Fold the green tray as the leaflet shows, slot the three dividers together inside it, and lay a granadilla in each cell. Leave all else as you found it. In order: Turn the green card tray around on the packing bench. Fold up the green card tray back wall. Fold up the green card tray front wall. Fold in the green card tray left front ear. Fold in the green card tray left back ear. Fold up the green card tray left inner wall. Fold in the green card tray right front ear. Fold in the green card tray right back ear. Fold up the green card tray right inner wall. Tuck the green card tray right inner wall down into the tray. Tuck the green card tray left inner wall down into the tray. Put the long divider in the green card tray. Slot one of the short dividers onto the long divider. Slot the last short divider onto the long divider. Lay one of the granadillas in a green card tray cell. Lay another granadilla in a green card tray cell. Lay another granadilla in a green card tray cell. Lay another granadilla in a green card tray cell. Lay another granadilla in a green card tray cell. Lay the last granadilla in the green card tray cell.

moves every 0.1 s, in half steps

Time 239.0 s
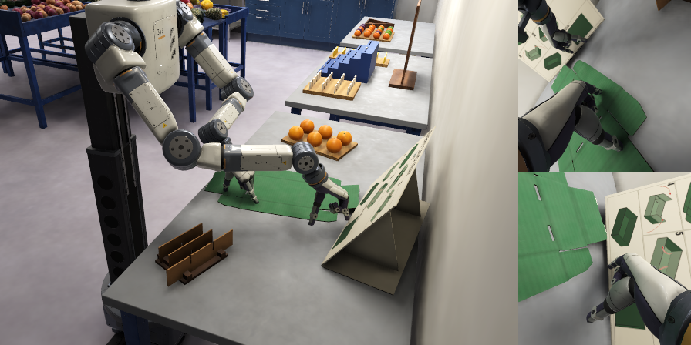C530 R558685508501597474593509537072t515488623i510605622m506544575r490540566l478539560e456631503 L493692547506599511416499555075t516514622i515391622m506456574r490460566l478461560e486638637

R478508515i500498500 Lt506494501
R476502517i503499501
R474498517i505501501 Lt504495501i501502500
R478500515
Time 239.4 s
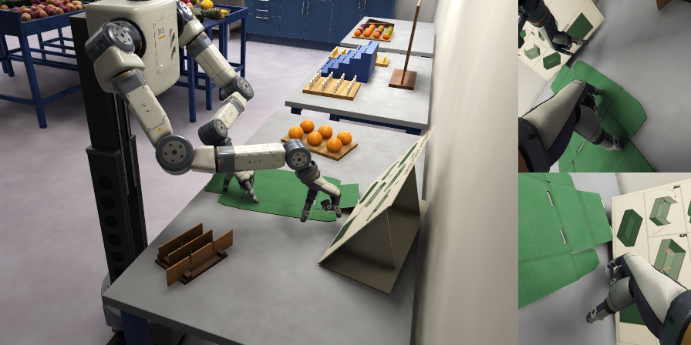C530 R553684511500596474593510536073t515487623i514606623m506544575r490540566l478539560e451634502 L492692548506599511416499555074t517514622i514392623m506456574r490460566l478461560e486638638

R483502512
Lt502494501i502501500
Li502501500
hold
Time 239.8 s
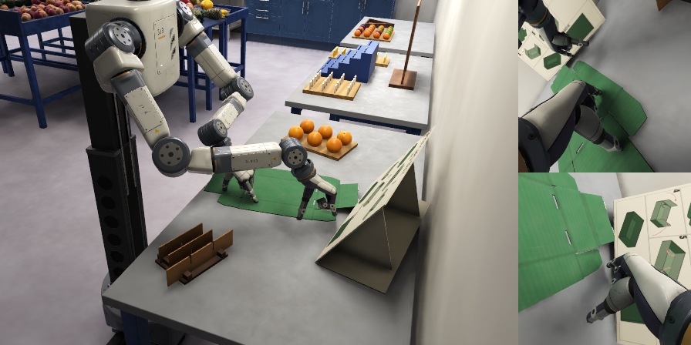C530 R551684512500596474593510536072t515487623i515606624m506544575r490540566l478539560e449635501 L492692547506599511416499554075t517515622i514393623m506456574r490460566l478461560e485638638

Li503500500
Li503500500
hold
Lt501492502
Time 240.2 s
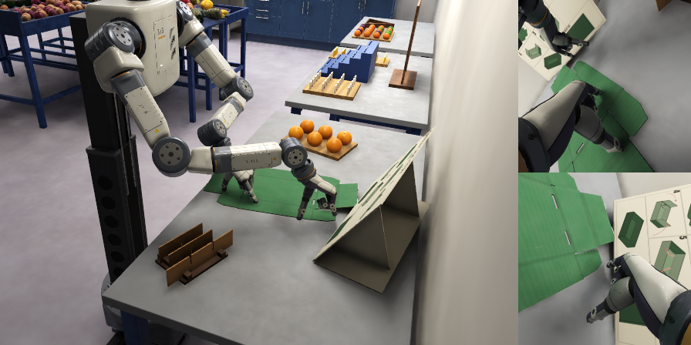C530 R551684512500596474593510536072t515487623i515606624m506544575r490540566l478539560e449635501 L492692547507599511416500554076t517515621i515393623m506456574r490460566l478461560e485638638

R504504498
hold
hold
Li503499499
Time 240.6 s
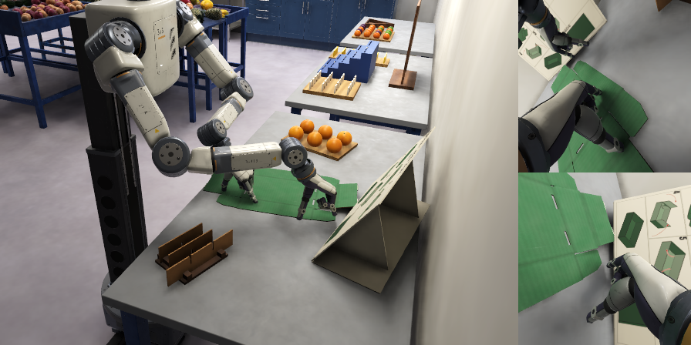C530 R551684512500596474593510536072t515487623i515606624m506544575r490540566l478539560e449635501 L492692547507599511416500554076t517516621i515393623m506456574r490460566l478461560e485638638

Lt500491502
Lt500491502i503498499
hold
hold
hold
